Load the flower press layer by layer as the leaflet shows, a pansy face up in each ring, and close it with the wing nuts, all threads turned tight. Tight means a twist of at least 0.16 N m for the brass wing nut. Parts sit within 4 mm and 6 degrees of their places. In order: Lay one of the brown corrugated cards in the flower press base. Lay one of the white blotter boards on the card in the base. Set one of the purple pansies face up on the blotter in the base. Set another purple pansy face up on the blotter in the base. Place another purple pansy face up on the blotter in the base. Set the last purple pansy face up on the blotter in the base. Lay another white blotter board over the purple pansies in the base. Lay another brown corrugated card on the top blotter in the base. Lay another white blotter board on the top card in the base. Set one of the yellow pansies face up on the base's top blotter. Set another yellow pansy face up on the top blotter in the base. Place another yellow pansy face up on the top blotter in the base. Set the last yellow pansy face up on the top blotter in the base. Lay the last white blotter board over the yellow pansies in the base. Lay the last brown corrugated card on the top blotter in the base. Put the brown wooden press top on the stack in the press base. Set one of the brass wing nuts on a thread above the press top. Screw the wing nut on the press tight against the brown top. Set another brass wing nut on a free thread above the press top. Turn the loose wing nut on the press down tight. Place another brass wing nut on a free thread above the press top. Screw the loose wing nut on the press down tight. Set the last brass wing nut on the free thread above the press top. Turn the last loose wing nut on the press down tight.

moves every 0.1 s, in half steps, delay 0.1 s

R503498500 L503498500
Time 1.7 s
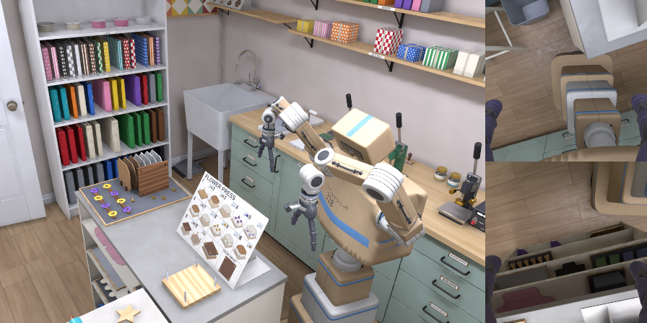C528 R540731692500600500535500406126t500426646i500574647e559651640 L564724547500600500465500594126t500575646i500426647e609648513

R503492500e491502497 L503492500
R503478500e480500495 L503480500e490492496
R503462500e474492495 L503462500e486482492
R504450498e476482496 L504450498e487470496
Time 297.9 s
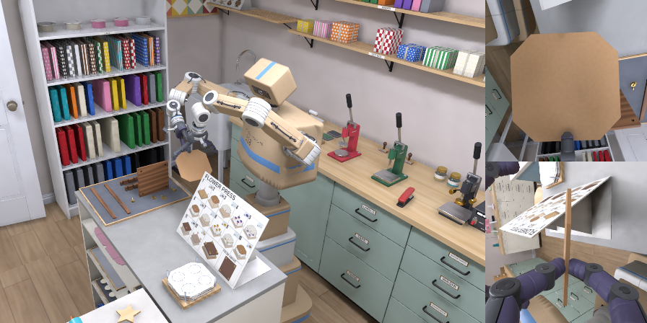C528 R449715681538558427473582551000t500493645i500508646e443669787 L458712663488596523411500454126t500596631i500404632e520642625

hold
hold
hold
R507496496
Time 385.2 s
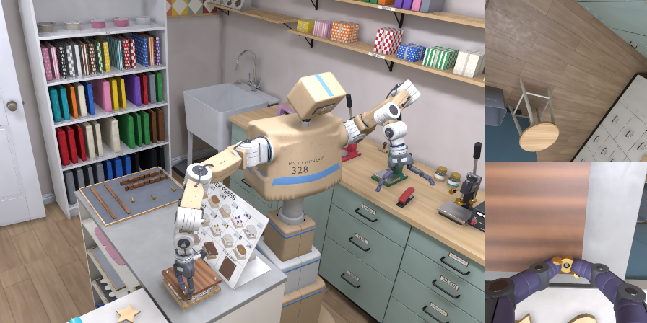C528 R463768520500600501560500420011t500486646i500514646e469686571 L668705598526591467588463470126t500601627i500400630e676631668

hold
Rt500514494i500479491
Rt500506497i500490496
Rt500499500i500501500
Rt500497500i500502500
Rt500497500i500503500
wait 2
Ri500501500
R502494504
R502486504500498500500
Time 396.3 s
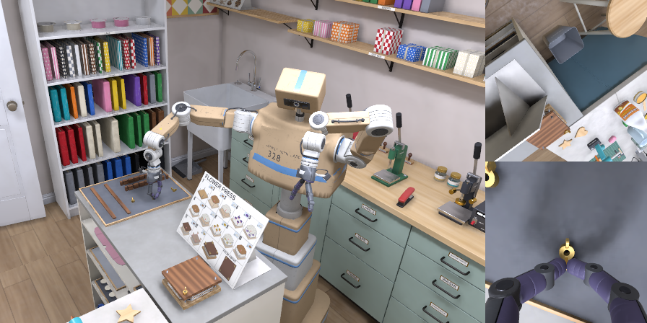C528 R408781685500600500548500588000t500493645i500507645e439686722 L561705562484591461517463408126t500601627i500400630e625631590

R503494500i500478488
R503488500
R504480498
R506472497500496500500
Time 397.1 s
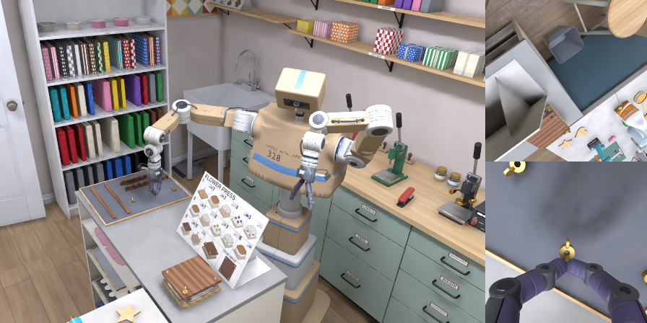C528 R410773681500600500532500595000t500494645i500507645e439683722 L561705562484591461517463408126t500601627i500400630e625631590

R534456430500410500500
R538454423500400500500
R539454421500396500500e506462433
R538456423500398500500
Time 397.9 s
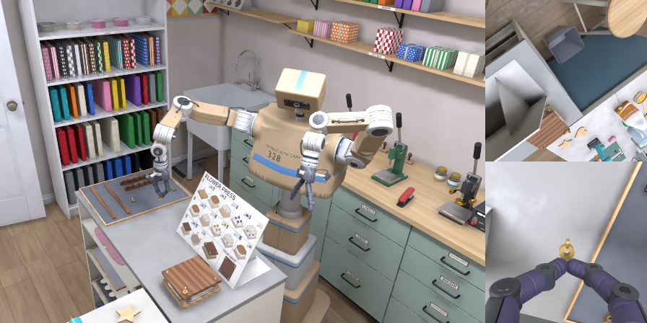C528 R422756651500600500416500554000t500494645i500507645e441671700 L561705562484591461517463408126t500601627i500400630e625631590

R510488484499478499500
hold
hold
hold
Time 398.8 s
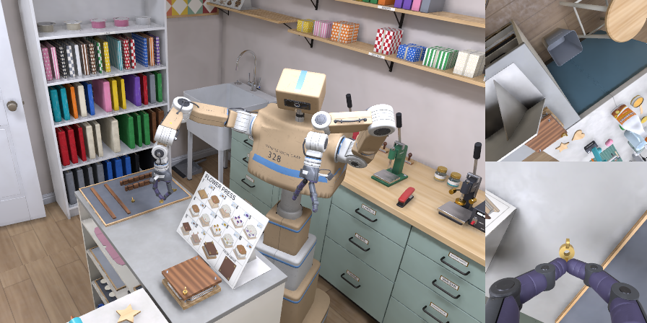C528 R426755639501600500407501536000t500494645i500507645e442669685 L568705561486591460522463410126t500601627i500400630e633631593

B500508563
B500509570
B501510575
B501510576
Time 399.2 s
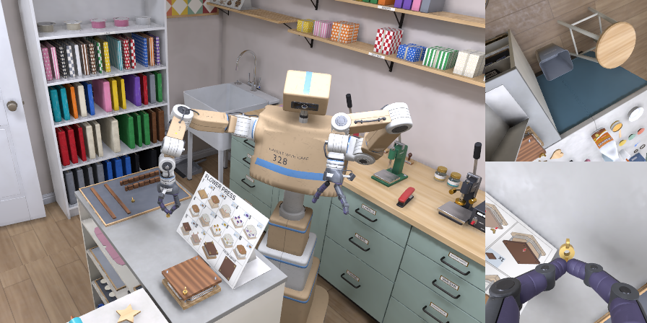C528 R437755614501600500402501521000t500494645i500507645e444669665 L589705560493591458536464414126t500601627i500400630e647631601

B500510572
B500509565
B500508558
B501506544
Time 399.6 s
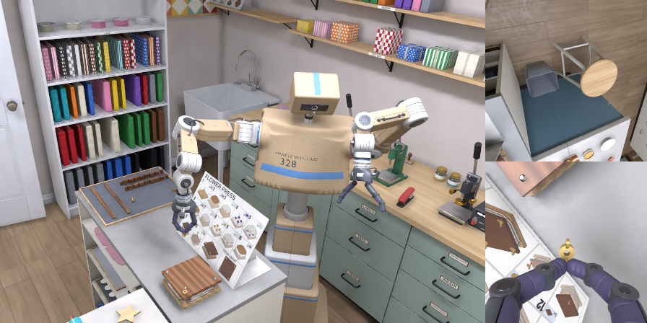C528 R458755584501600500400501500000t500494645i500507645e453669636 L618705564502591458554464424126t500601627i500400630e665631616

B501504530
B500502515
hold
hold
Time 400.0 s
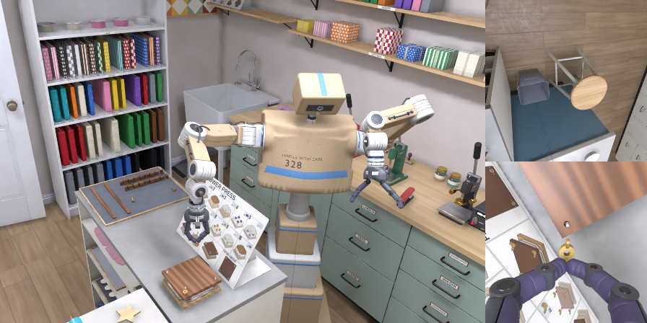C528 R469755572500600500401500490000t500494645i500507645e459669624 L630705567506591458561464429126t500601627i500400630e672631624

hold
hold
hold
hold
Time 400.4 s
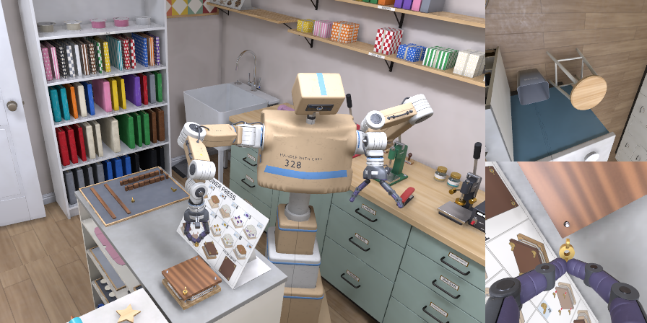C528 R468755573501600500400501490000t500494645i500507645e459669624 L630705567506591458561463429126t500601627i500400630e672631624

hold
hold
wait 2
R503500500500498500500
R503506497499496501500
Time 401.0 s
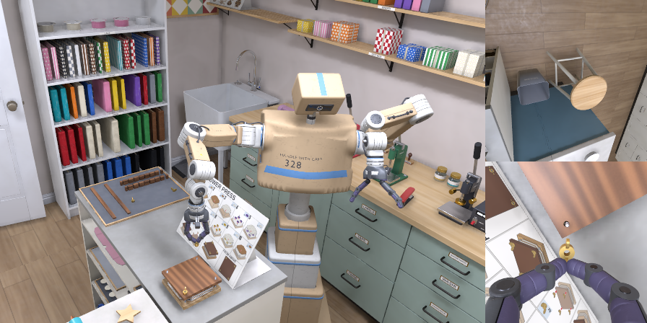C528 R468755573501600500400501490000t500494645i500507645e459669624 L630705567506591458561463429126t500601627i500400630e671631624

R503514494497492503500
R503522491497488503500
R503526489496486502500
R503528489496484502500
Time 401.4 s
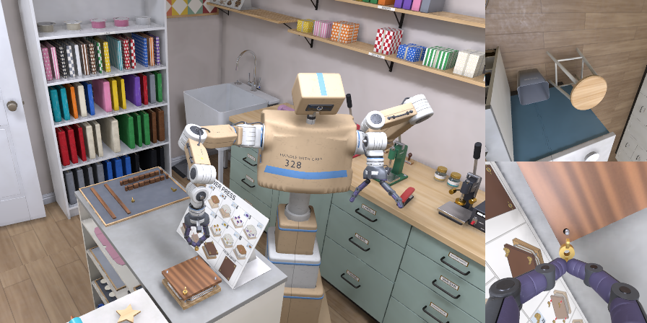C528 R468759571499600499401499483000t500494645i500507645e460671622 L630705567506591458561463429126t500601627i500400630e671631624

R503524491496486502500
R503518494496488502500
R501510499
R501502501499496501500
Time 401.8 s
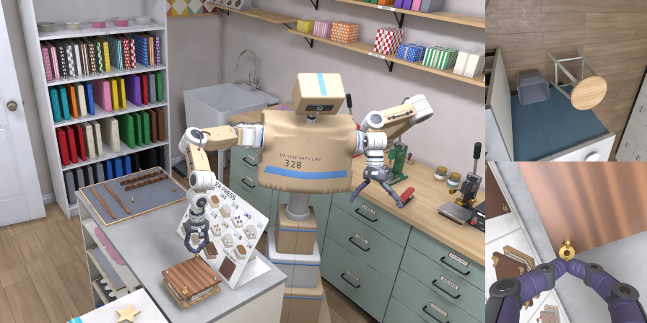C528 R468765568499600496404498474000t500494645i500507645e461673621 L630705567506591458561463429126t500601627i500400630e671631624

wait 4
R503496503
R504496501
hold
hold
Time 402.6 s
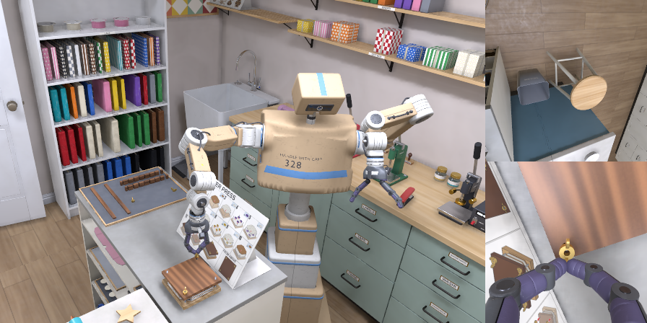C528 R468765568498600496404497473000t500494645i500507645e461674621 L630705567506591458561463429126t500601627i500400630e671631624

hold
R503498503
R502498504
R502500504
R502500504
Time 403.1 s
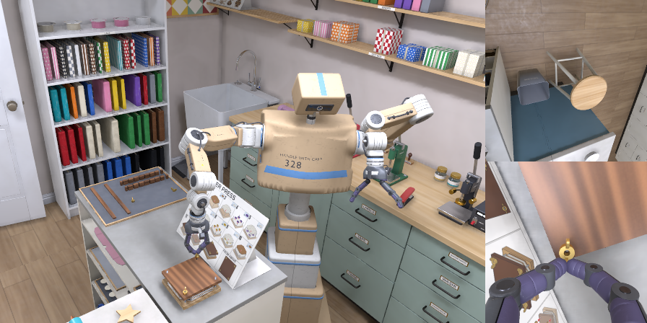C528 R468765568498600496404497473000t500494645i500507645e461674621 L630705567506591458561463429126t500601627i500400630e671631624

R503502503
hold
R501500501
R501500501
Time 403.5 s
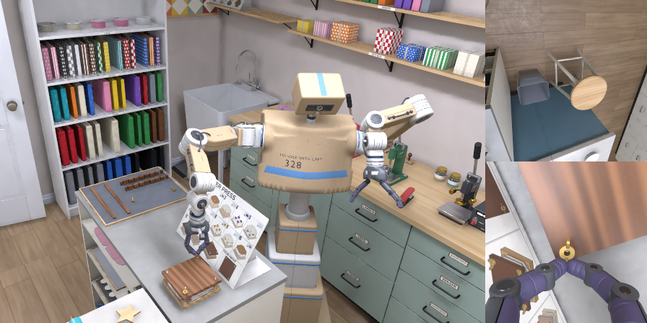C528 R468766568498600496404497473000t500494645i500507645e461674620 L630705567506591458561463429126t500601627i500400630e671631624

R503500503
R503502503
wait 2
R506500503500546500500
R511500503500594500500
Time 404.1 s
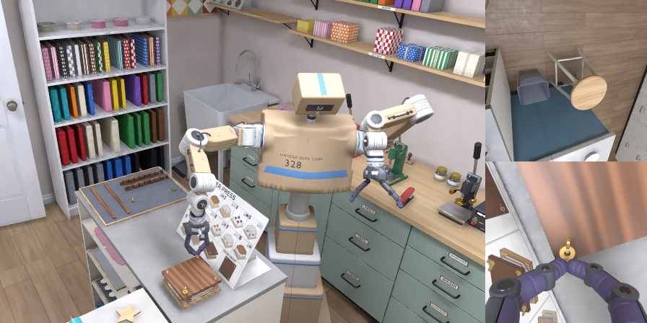C528 R468767568498600496404497473000t500494645i500507645e461675620 L630705567506591458561463429126t500601627i500400630e671631624

R516500501500616500500
R516500498500616500500
R513500495500616500500
R511500494500614500500e525508477
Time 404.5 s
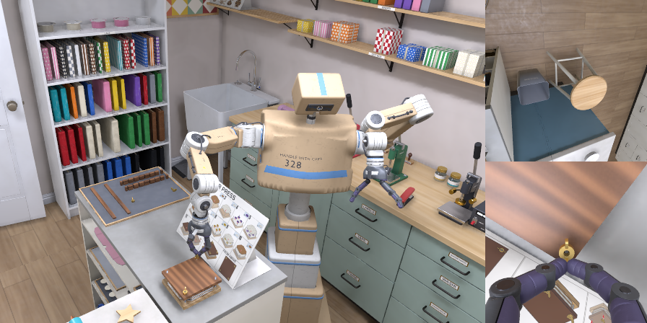C528 R471767568496600499416497554000t500494645i500507645e463678617 L630705567506591458561463429126t500601627i500400630e671631624

R511500491500618500500e529502475
R507500490501616501500e528502477
R504500490501614501500e531502477
R501500490499614501500e526504481
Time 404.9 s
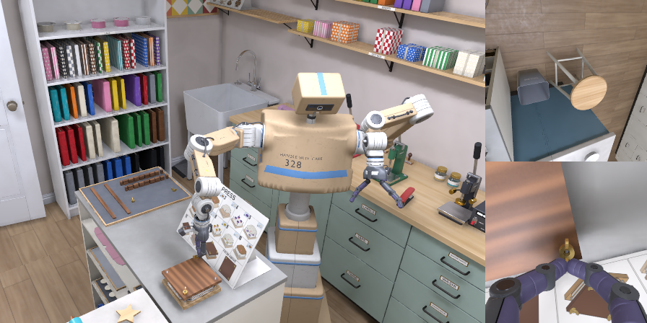C528 R472767566496600502474497597000t500494645i500507645e467678614 L630705567506591458561463429126t500601627i500400630e671631624

R498500490499616501500e521510484
R496500490500616500500e518514484
R493500493500616500500e518512487
R491500495500616500500e511508491
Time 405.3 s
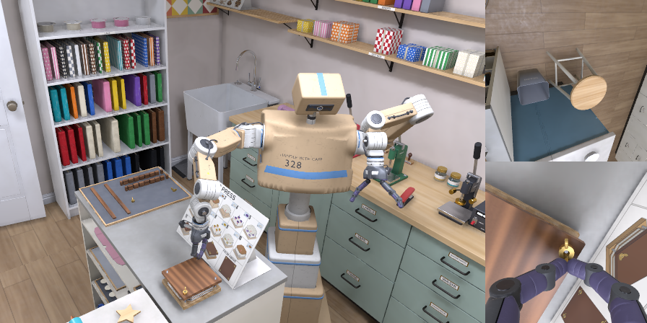C528 R472767563499600505554497584000t500494645i500507645e471679611 L630705567506591458561463429126t500601627i500400630e671631624

R489500497500614500500e507506496
R489500500500616500500e501510499
R489500503501616501500e496510499
R487500505501616501500e490504504
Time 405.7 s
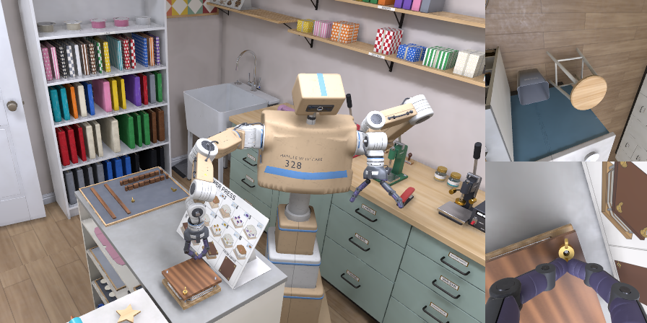C528 R469767562503600504599496516000t500494645i500507645e471680611 L630705567506591458561464429126t500601627i500400630e671631624

R489500509499616501500e483502514
R490500510499616501500e476502516
R490500513500618500500e475502518
R493500516500616500500e476504519
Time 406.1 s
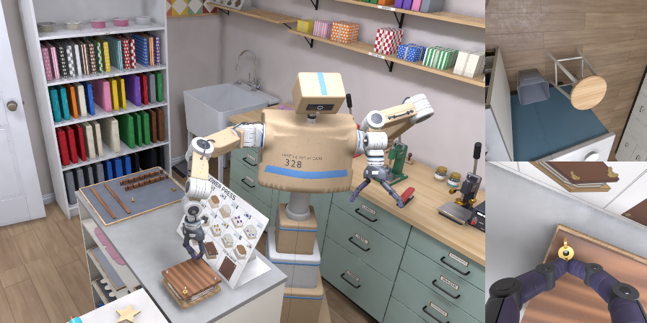C528 R467767563504600501578497437000t500494645i500507645e467680614 L630704567506591458561463429126t500601627i500400630e671630624

R496500516500614500500e478502517
R500500517500616500500e482506516
R503500517500614500500e483504514
R506500517500614500500e490500510
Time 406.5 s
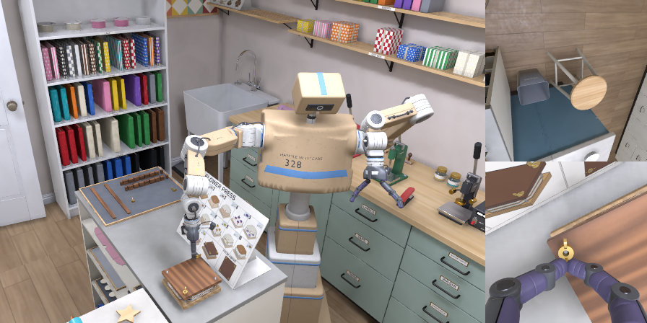C528 R466767565503600497504497400000t500494645i500507645e462681619 L630705567506591458561463429126t500601627i500400630e671630624

R507500515501614499500e494496506
R509498514499606499500
R507498510500568500500
R504500507500526500500
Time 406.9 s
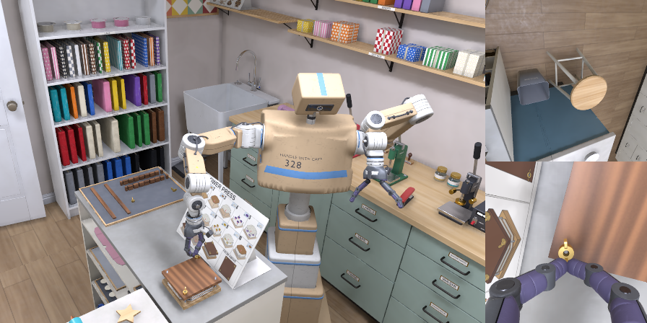C528 R467767567500600495430497429000t500494645i500507645e459680621 L630705567506591458561464429126t500601627i500400630e671631624

hold
hold
R503496503500500500500
hold
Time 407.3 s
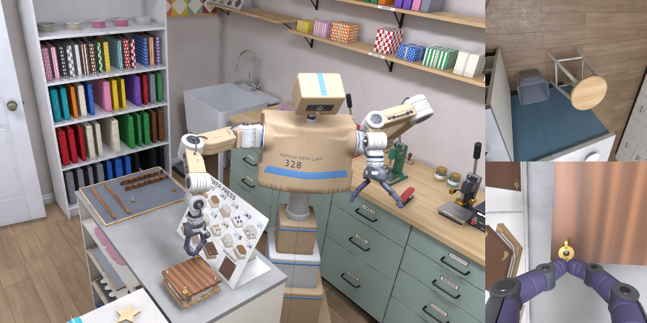C528 R467767568500600495422496437000t500494645i500507645e459681622 L630705567506591458561463429126t500601627i500400630e671631624

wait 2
Rt500512494i500480490
R503498503t500505498i500491497
R503500503500498500500t500499500i500501500
Rt500497500i500503500
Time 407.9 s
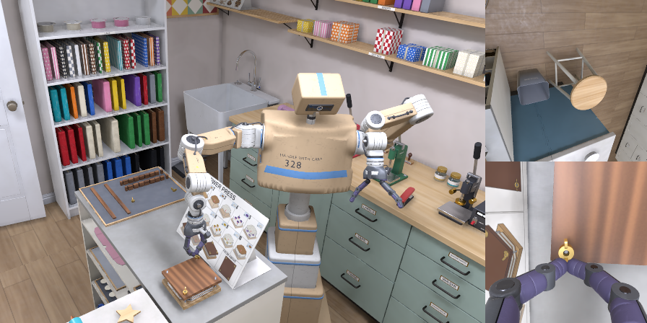C528 R467767568500600495422497438000t500494645i500508646e459681622 L630705567506591458561463429126t500601627i500400630e671631624

Rt500495500i500504500
Rt500484500i500514500
R503496503t500481501i500519500
Ri500515501
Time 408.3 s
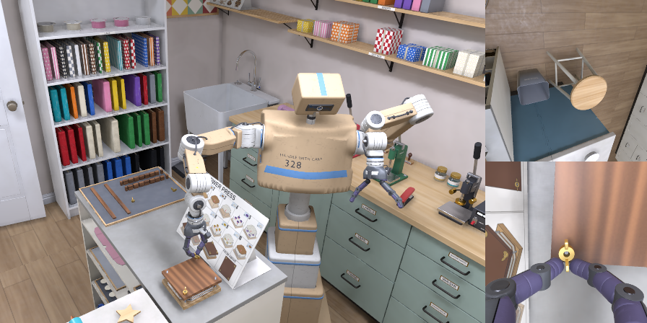C528 R467767568500600495422497437009t500487645i500513646e459681621 L630705567506591458561464429126t500601627i500400630e671631624

hold
Ri500503500
Ri500501500
R504498501
R507498498500498500500
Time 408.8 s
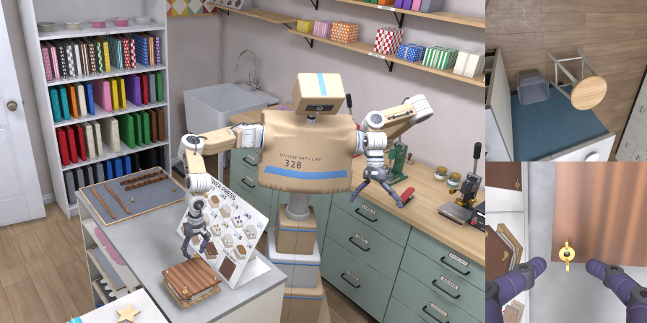C528 R467767568500600495422497437039t500472646i500528647e459681622 L630705567506591458561463429126t500601627i500400630e672631624

R508496494504470501500
R507496493510434501500
R508496491507414501500
R508496494501410501500
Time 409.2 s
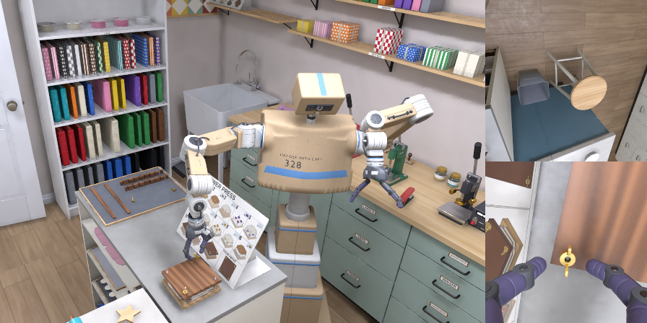C528 R468767566501600499446500416039t500472646i500528647e464680617 L630705567506591458561463429126t500601627i500400630e671631624

R506496500500410500500e517484488
R503496503500408500500
R503496503499402501500
R503498503499396501500
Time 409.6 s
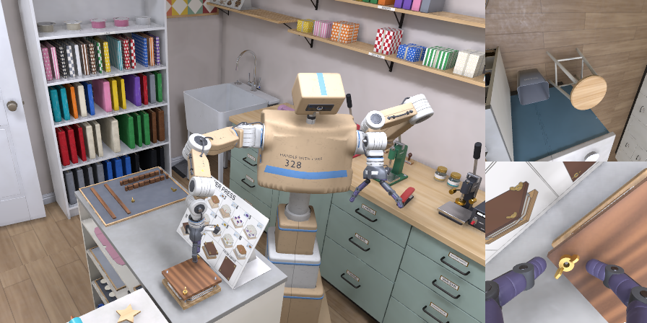C528 R469767565501600500510500400039t500472646i500528647e465677616 L630705567506591458561463429126t500601627i500400630e671631624

R503498503500390500500
R501498501500390500500e511500491
R502498504500388500500
R503498503500388500500e506508494
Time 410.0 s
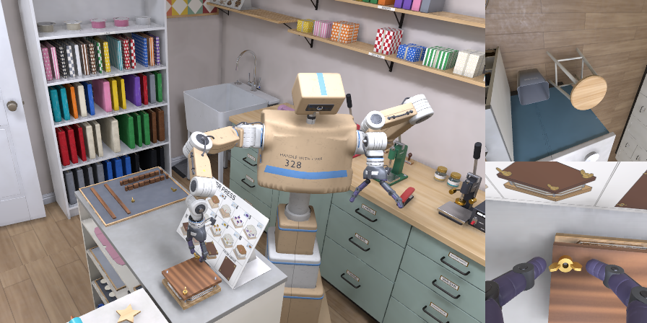C528 R469767565501600500571500430039t500472646i500528647e466676616 L630705567506591458561464429126t500601627i500400630e671631624

R503498503500388500500
R502500504500388500500e506506494
R503498503499390501500e506506494
R503496503499390501500
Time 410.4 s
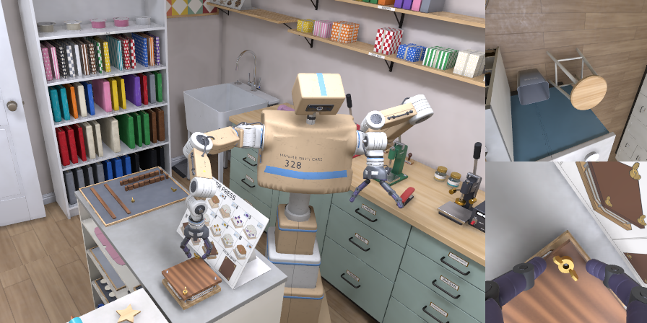C528 R469768565501600500599499515039t500472646i500528647e466677616 L630705567506591458561463429126t500601627i500400630e671631624

R502496504500388500500e504504496
R503496503500386500500
R501498501500390500500e504504496
R501496501500390500500
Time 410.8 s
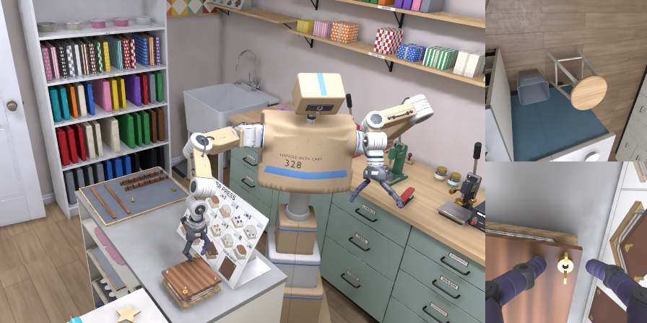C528 R469768565500600500565499576039t500472646i500528647e466676616 L630705567506591458561463429126t500601627i500400630e671631624

R502496504500388500500e503502497
R503496503499388501500
R502498504499388501500e503504497
R503496503500390500500
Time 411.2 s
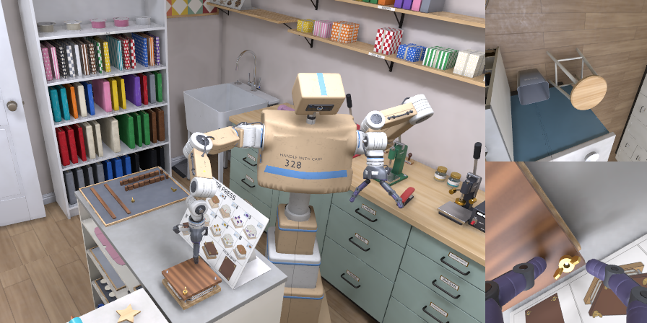C528 R469768565500600500488500599039t500472646i500528647e466676615 L630705567506591458561463429126t500601627i500400630e671631624

R503496503500388500500e504506496
R503496503500390500500
R502496504500388500500e504506496
R501496501500388500500
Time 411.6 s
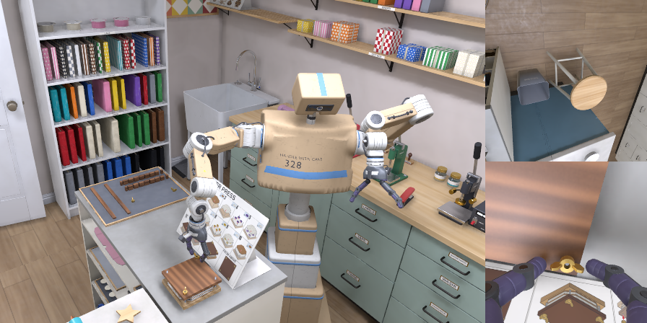C528 R469768565500600500421500561039t500472646i500528647e466676616 L630705567506591458561464429126t500601627i500400630e671631624

R501498501500390500500
R503496503500390500500
R502494504500426500500
R502496504500468500500
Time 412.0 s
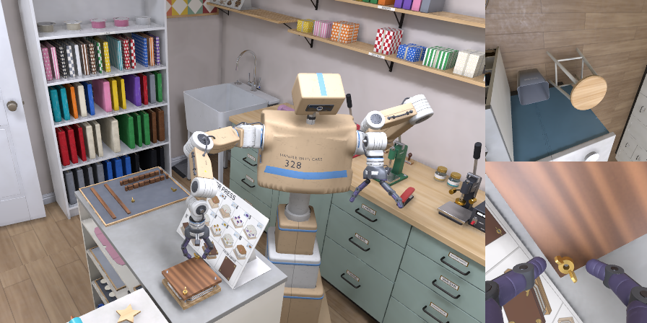C528 R469768565500600500401500484039t500472646i500528647e467674615 L630705567506591458561463429126t500601627i500400630e671631624

hold
hold
hold
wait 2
R502496504
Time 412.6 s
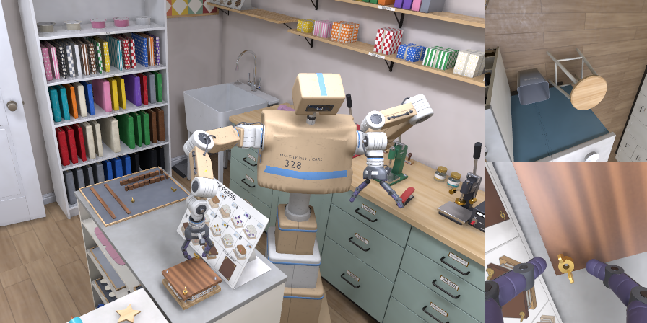C528 R469768565500600500405500470039t500472646i500528647e467674615 L630705567506591458561463429126t500601627i500400630e671631624

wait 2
Rt500503500i500496500
Rt500505500i500495500
Ri500495500
Rt500505500i500495500
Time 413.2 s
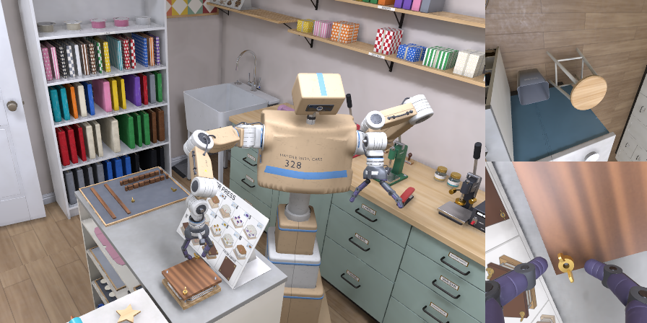C528 R469768565500600500404500470034t500474646i500525647e467674615 L630705567506591458561463429126t500601627i500400630e671631624

Rt500505500i500495500
Ri500495500
Rt500504500i500495500
Rt500504500i500495500
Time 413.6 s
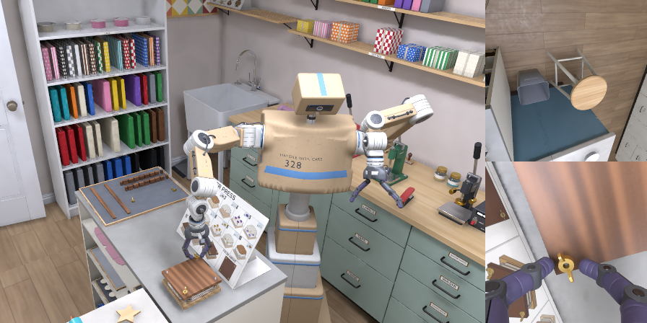C528 R469768565500600500404500470022t500481646i500519647e467674615 L630705567506591458561463429126t500601627i500400630e671631624

Rt500504500i500495500
Rt500504500i500495500
Rt500504500i500495500
Rt500505500i500499500
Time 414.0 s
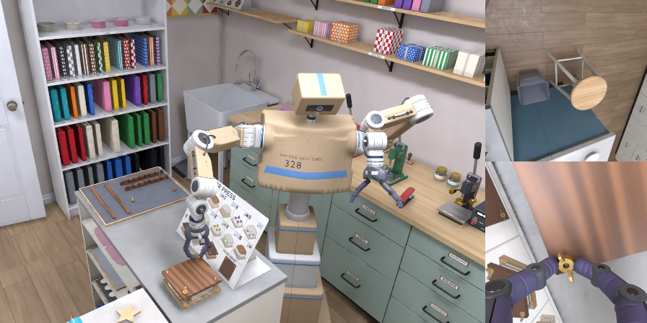C528 R469768565500600500404500470012t500485646i500514647e467674615 L630705567506591458561463429126t500601627i500400630e671631624

Rt500505498i500492496
Rt500510495i500482492
R500498503t500516491i500473486
Rt500516492i500475487
R503498503
R503498503i500476488
hold
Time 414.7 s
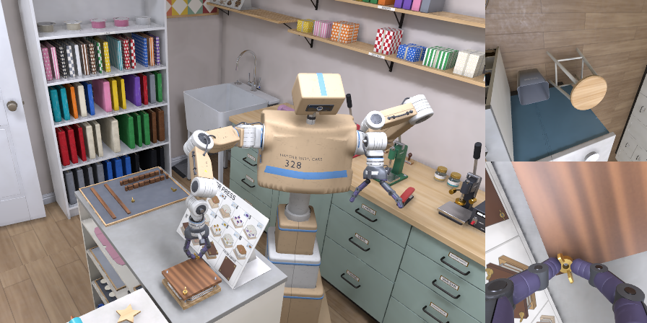C528 R469768565500600500404500470009t500487645i500512646e467674615 L630705567506591458561463429126t500601627i500400630e671631624

hold
R503498503
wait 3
R503498503500502500500
R503498503500538500500
R503498503500584500500
R503498503500610500500
R501498501500616500500
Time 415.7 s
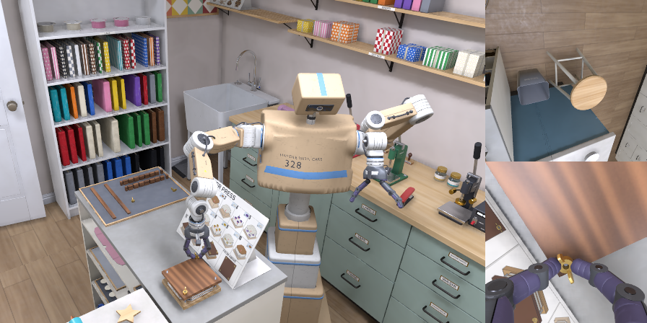C528 R469768565500600500400500499009t500487645i500512646e466675615 L630705567506591458561463429126t500601627i500400630e671631624

R501498501500616500500
R503498503499618501500
R503498503499616501500
R501498501500618500500e506510494
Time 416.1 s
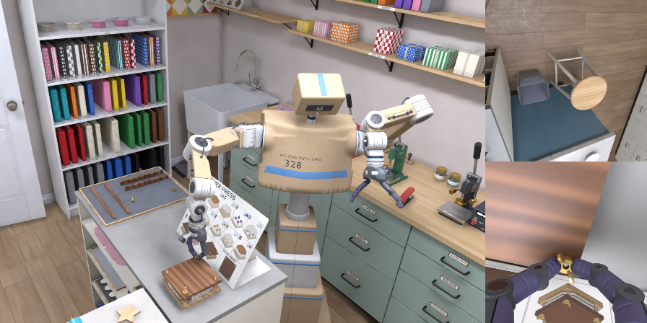C528 R469768565500600500433500574009t500487645i500512646e465679616 L630705567506591458561464429126t500601627i500400630e671631624

R501498501500618500500
R500498503500618500500e507498496
R502498504500618500500
R500498503500616500500e507498496
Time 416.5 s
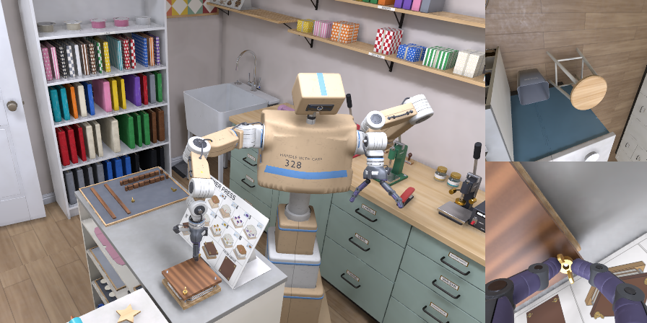C528 R469768565500600500512500599009t500487645i500512646e465680616 L630705567506591458561464429126t500601627i500400630e671631624

R500498503500616500500
R502498504500618500500e507500496
R500498503500616500500
R500498503501616501500e504506493
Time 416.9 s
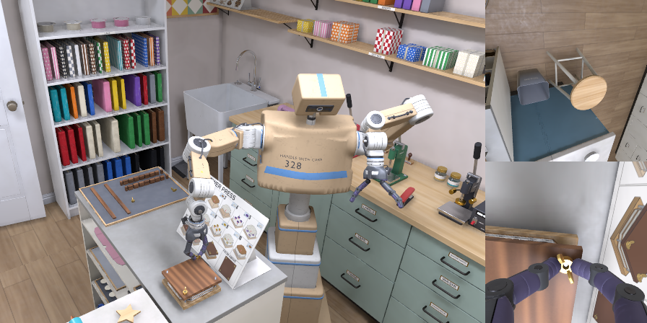C528 R469768565501600500588500547009t500487645i500512646e464681616 L630705567506591458561464429126t500601627i500400630e671631625

R502498504501616501500e507500493
R502498504500620500500
R502498504500618500500e503502497
R502498504500616500500
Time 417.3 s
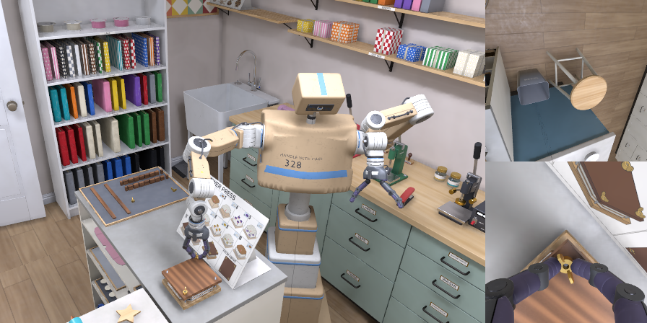C528 R469768565500600500597500475009t500487645i500512646e464681616 L630705567506591458561464429126t500601627i500400630e671631624

R502496504500616500500e507498496
R502498504500616500500e507494496
R502498504500618500500
R502496504500616500500e503504497
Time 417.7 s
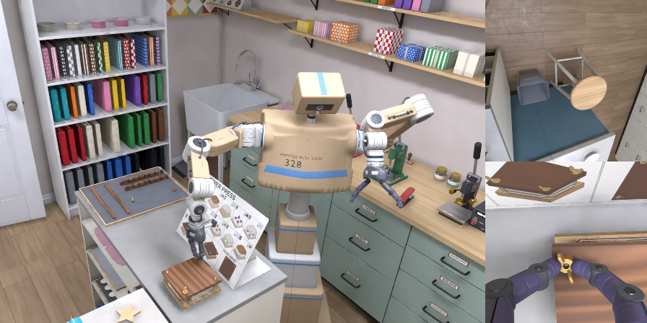C528 R469769565500600500535500406009t500487645i500512646e464681616 L630705567506591458561464429126t500601627i500400630e671631624

R502498504500616500500
R503498503500616500500e504498496
R503496503500616500500
R503496503500614500500
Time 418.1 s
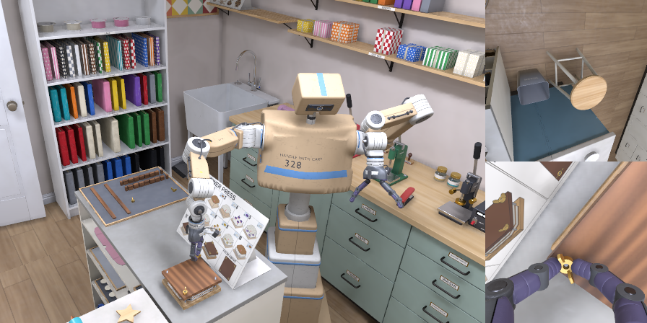C528 R469769565500600500463500407009t500487645i500512646e464681616 L630705567506591458561463429126t500601627i500400630e671631624

R503498503500578500500
R503498503500532500500
hold
hold
